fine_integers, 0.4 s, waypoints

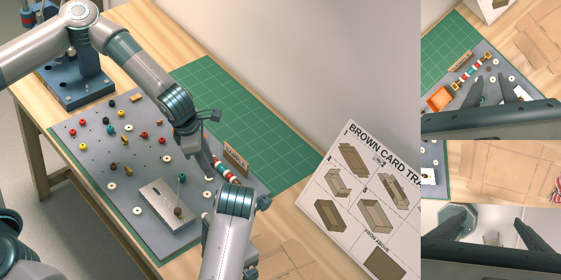R 464 -440 272, 0 0 -100, 0 -100 0, 128. L 669 -77 142, 32 -19 -93, -52 -85 -1, 39. Base. Camera -8 -986 1480, 40 54 -74, 84 -54 5
46365,-43968,27184,-31405,4,39,12800,66903,-7709,14239,28810,-8115,5600,3932,0,0,0

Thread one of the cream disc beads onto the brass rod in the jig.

46337,-43984,27187,-31408,4,27,12800,66928,-7678,2954,28338,-9031,5489,3932,15,-6,-1
